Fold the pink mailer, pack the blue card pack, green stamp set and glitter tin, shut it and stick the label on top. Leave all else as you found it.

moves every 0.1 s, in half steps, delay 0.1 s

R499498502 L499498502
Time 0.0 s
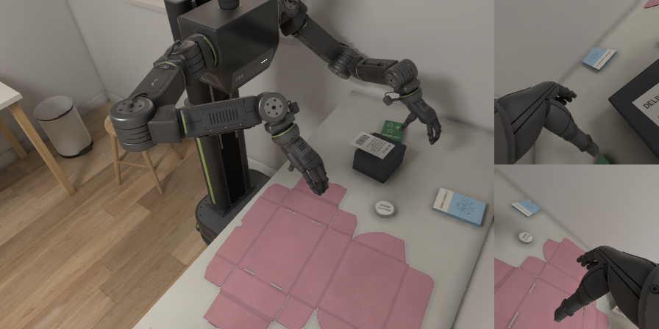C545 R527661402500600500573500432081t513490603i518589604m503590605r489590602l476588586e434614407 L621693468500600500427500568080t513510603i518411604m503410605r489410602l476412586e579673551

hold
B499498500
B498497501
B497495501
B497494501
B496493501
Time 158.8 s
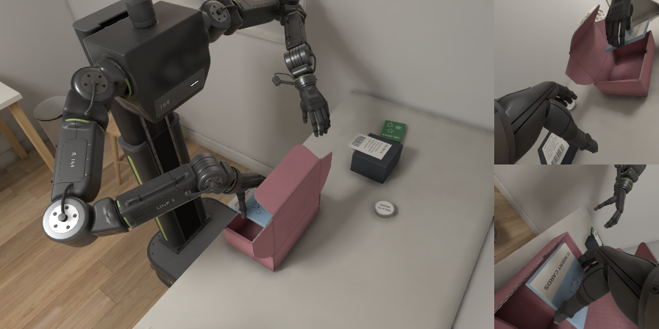C545 R498681403525595481561500579080t512488603i518580605m503581605r490576601l477575592e405643365 L538672462506598480472521594079t513506604i517415605m503415605r489415602l477418589e526621567

R549546518
R534560513
R519570506
R506574503
R500576500
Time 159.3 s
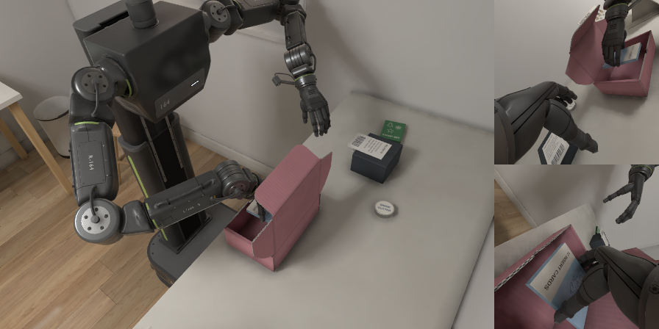C545 R506695406525595481561500580080t512488603i518580605m503581605r490576601l477575592e413650370 L538672462506598480472521594079t513506604i517415605m503415605r489415602l477418589e526621567

R496572502
R497558500
R497540500
R497528500t501517504r500498500
R496524502
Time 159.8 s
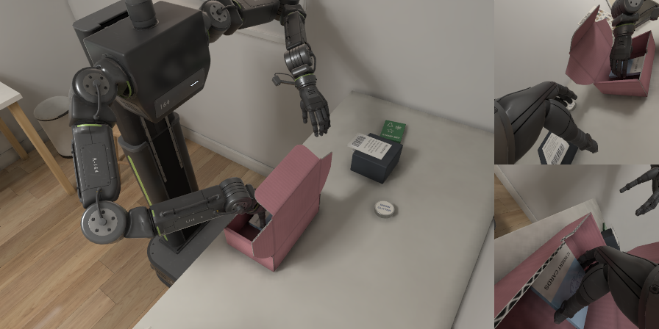C545 R506707406525595481561500579080t512488603i518580605m503581605r490576601l477575592e412655373 L538672462506598480472521594079t513506604i517415605m503415605r489415602l477418589e526621567

R497516500
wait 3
Rt500508503i500494501m500497500r500499500
Rt501500500i500499500m500499500r500499500
Rt500499500i500501500m500501500r500501500l500501500
Rt500499499i500502500m500502500r500502500l500502499
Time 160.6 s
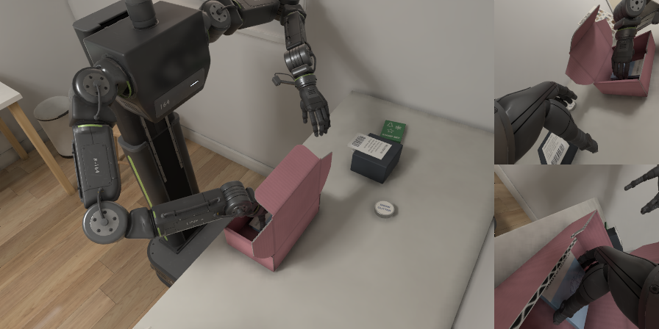C545 R506709406525595480561500579081t513486602i518581605m503581605r490575601l477575592e412656373 L538672462506598480472521594079t513506604i517415605m503415605r489415602l477418589e526621567

Rt500498499i500502500m500503500r500504500l500503499
Rt500498499i500503500m500503500r500504500l500503499
Rt500495497i500510498m500511498r500508500l500506497
Rt500496497i500510497r500512499l499511494
Rt500500499r500511499l499513493
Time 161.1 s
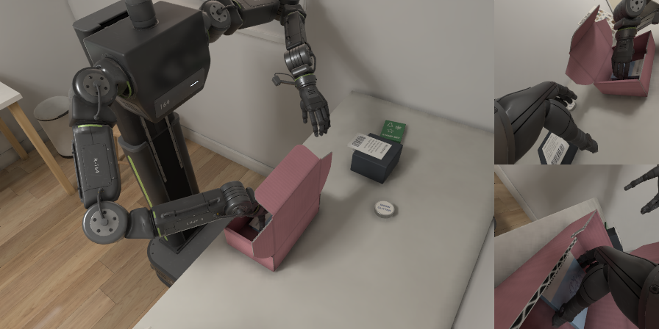C545 R506709406525595481561500579081t513482600i518589604m503589604r489583602l478580590e412656373 L538672462506598480472521594079t513506604i517415605m503415605r489415602l477418589e526621567

Rt501503501r500509499l499512493
Rt501504503l499506496
Rt501503502l499503498
hold
Rt499501500
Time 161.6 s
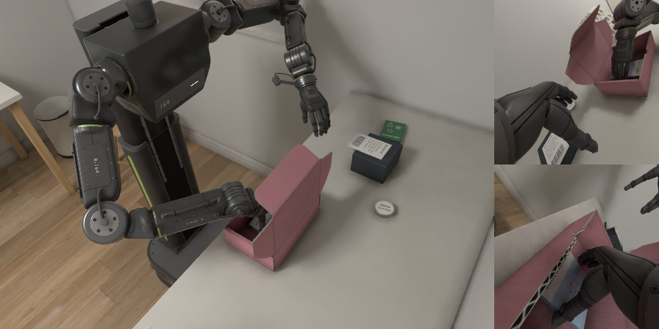C545 R506709406525595481561500579081t514485601i518593602m503594603r489594600l476591584e412656373 L538672462506598480472521594079t513506604i517415605m503415605r489415602l477418589e526621567

R497482500
R497450500e501478484
R499422501e505466477
R499410501
R494408500
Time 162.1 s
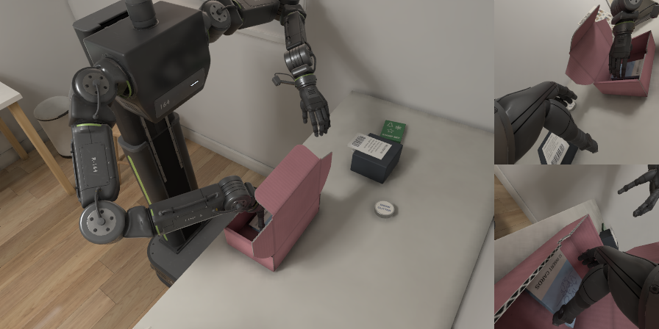C545 R506700406525595480561500579081t513485601i518593602m503594603r489594600l476593583e412651370 L538672462506598480472521594079t513506604i517415605m503415605r489415602l477418589e526621567

R487408496
R473418491
R451432485
R435448476506510500500
R425462466513526498500
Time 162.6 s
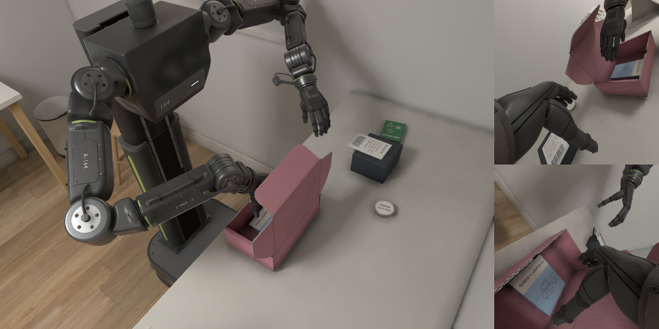C545 R500682404525595480561500579081t513485601i518593602m503594603r489594600l476593583e406643365 L538672462506598480472521594079t513506604i517415605m503415605r489415602l477418589e526621567

R423474454521542498500
R427478444524550498500
R434482436525554499500
R441484432525554499500
R442486430525554499500
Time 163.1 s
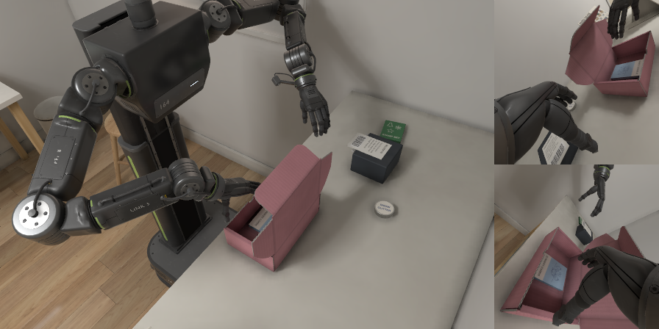C545 R484677393522597488584488553081t513485601i518593602m503594603r489594600l476593583e383634364 L537672462506598480472521594079t513506604i517415605m503415605r489415602l477418589e526621567

R442486427525554496500
R440484426525556496500
R442484427524556498500
R452486443520544499500
R472492466511526500500
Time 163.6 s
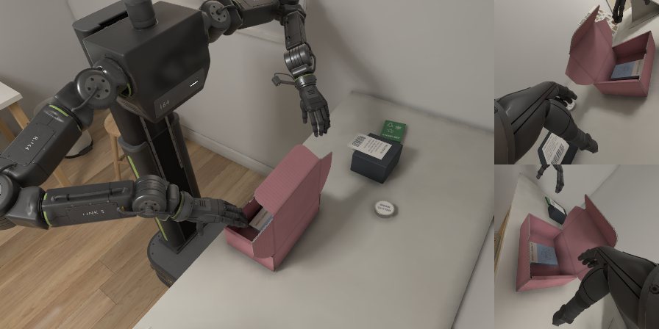C545 R472673377521598499597479511081t513485601i518593602m503594603r489594600l476593583e366620368 L537672462506598480472521594079t513506604i517415605m503415605r489415602l477418589e526621567

hold
hold
hold
hold
L536506517504488498500t500504499i500496499m500495500r500495500l500495497
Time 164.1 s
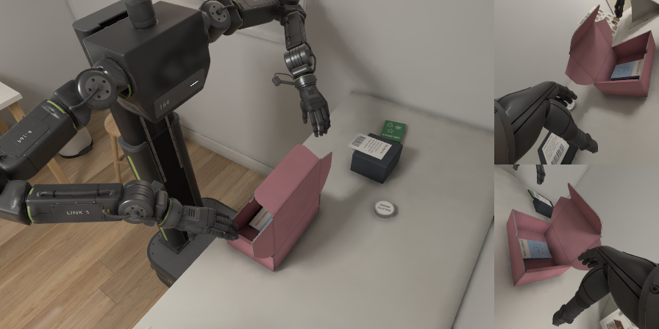C545 R469673374521598500598479503081t513485601i518593602m503594603r489594600l476593583e365618368 L538672462506598480472521594079t513506604i517415605m503415605r489415602l477418589e526621567

L575514534508474500500t500502500i500498500m500498500r500497500l499496498
L602520545513466498500t500506497i500493497m500493498r500493498l499492495
L608522548514464499500t500502499i500499500m501500500r500499500l499497498
L611520548513462498500t500506497i500495497m500495498r500495498l499493496
L611520548514462497500t500505498i500496498m500495498r500495498l500495497
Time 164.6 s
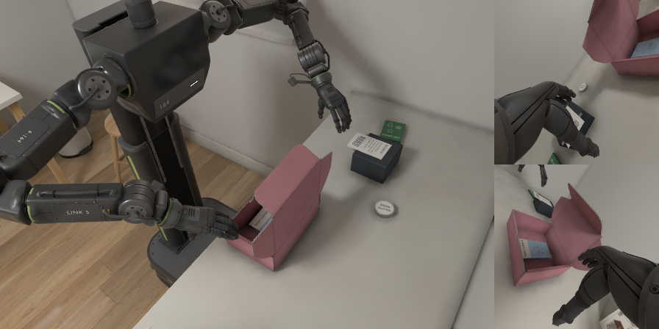C545 R469673374521598500598479503081t513485601i518593602m503594603r489594600l476593583e365618368 L558676471509599490451513586080t513512602i517409603m503410604r489409602l477414587e526621567

L611520548514462497500i500497498m500495498
L609520546514462497500l500497498
L611520548514462497500l500498498
L611520548514462497500
L611520548514462497500l499498499
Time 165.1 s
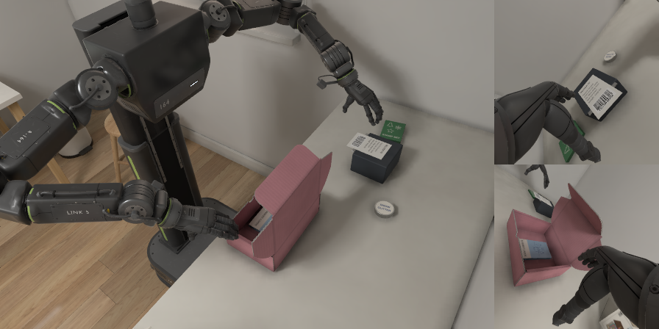C545 R469673374521598500598479503081t513485601i518593602m503594603r489594600l476593583e365618368 L583681482511599504428506569080t513516601i517409603m503405602r489404600l477409584e529624563

L609522546514464497500l499498499
L609524546514464497500
L607528547514464497500e527526444
L594548540511472497500
L574562532507482498500
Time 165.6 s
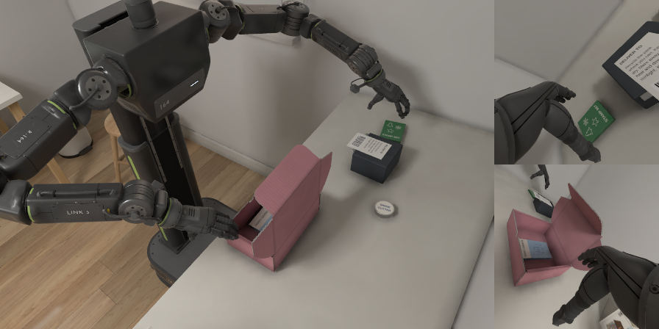C545 R469673374521598500598479503081t513485601i518593602m503594603r489594600l476593583e365618368 L607688492509598516412500548080t513516601i517409603m503405602r489404600l476407582e534631553

L542552520
L519526509
hold
hold
hold
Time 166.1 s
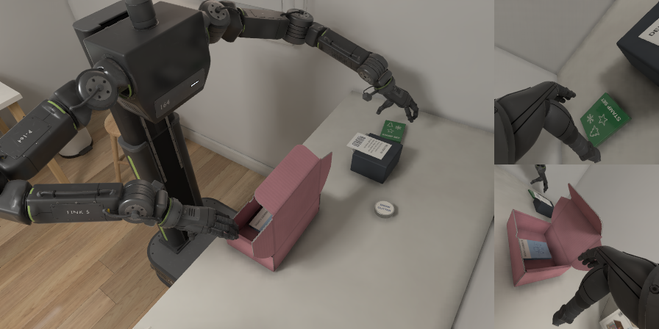C545 R469673374521598500598479503081t513485601i518593602m503594603r489594600l476593583e365618368 L613694495509598518411500545080t513516601i517409603m503405602r489404600l476407582e535634548

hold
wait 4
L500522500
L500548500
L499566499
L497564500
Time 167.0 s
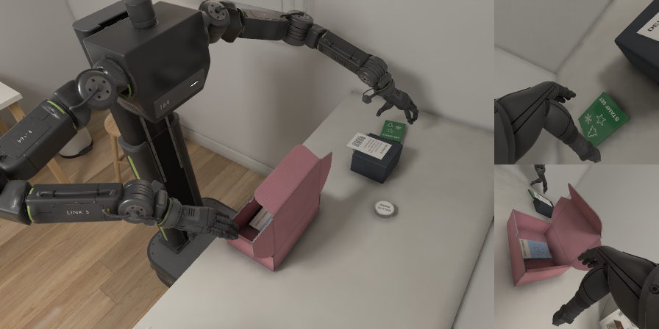C545 R469673374521598500598479503081t513485601i518593602m503594603r489594600l476593583e365618368 L613700495509598518411500545080t513516601i517409603m503405602r489404600l476407582e535637546

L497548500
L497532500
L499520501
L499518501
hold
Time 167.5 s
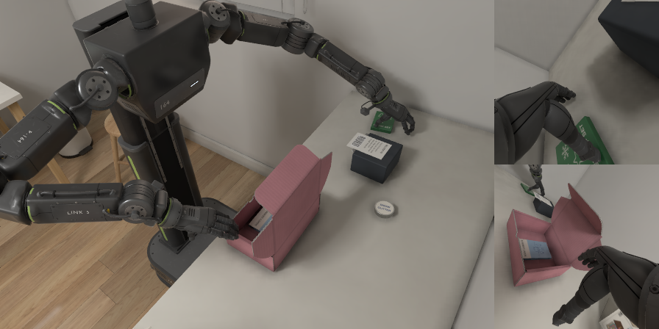C545 R469673374521598500598479503081t513485601i518593602m503594603r489594600l476593583e365618368 L613708494509598518411500545080t512516600i517409603m503405602r489404600l476407582e534640543

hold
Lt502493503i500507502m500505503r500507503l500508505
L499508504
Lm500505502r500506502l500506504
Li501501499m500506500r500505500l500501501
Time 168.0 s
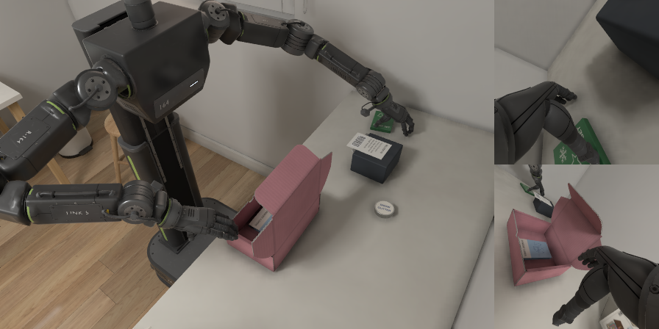C545 R469673374521598500598479503081t513485601i518593602m503594603r489594600l476593583e365618368 L613709494508598519411499545080t510517600i517418606m503409605r489410602l476414587e534641542

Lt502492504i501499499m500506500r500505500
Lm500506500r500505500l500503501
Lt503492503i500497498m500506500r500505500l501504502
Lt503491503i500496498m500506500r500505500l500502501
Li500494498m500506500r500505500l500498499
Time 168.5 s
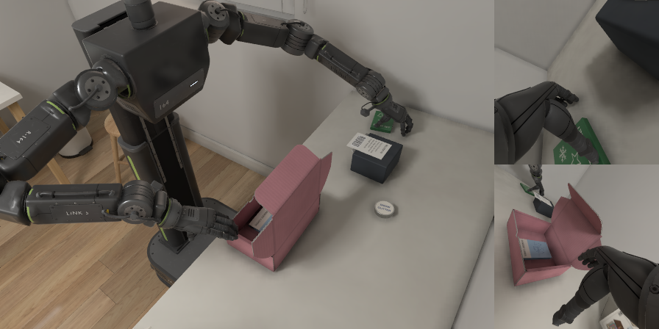C545 R469673374521598500598479503081t513485601i518593602m503594603r489594600l476593583e365618368 L612709494508598519411499545080t510515601i518421607m504418605r489418602l477417588e534641542

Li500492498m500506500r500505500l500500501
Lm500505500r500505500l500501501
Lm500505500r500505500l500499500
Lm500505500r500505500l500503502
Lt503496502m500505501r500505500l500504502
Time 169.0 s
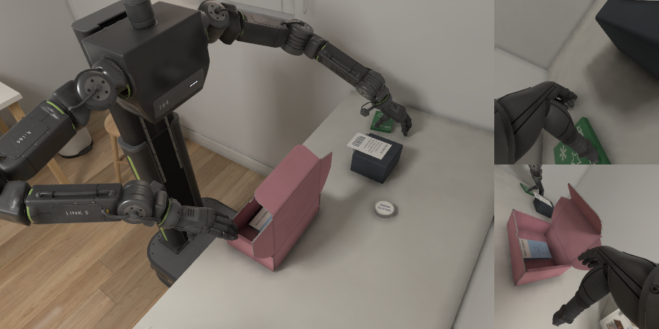C545 R469673374521598500598479503081t513485601i518593602m503594603r489594600l476593583e365618368 L612709494508598519411498545080t510515601i518413605m504427605r490426602l477417588e534640542

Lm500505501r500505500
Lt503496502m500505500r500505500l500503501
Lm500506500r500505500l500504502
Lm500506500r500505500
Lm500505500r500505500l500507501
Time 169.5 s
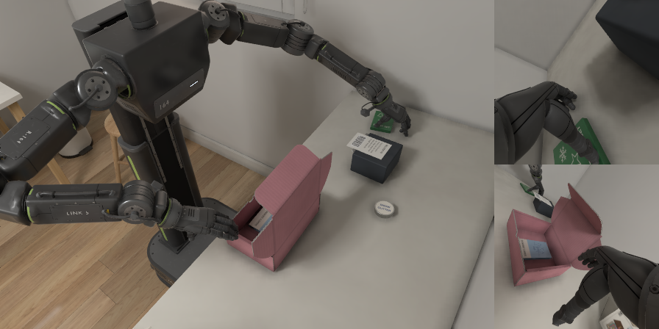C545 R469673374521598500598479503081t513485601i518593602m503594603r489594600l476593583e365618368 L613709494508598519411499545079t510516601i518413605m504435606r490433602l477423591e534641542

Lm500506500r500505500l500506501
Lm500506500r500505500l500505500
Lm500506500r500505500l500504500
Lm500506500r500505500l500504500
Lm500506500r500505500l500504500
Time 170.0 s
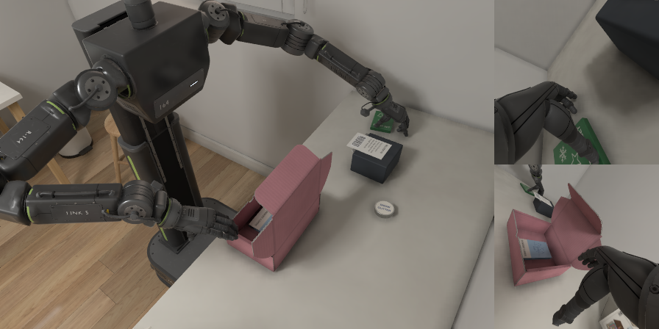C545 R469673374521598500598479503081t513485601i518593602m503594603r489594600l476593583e365618368 L613709494508598519411499545075t510516601i518413605m504444606r490441602l477432592e534641542

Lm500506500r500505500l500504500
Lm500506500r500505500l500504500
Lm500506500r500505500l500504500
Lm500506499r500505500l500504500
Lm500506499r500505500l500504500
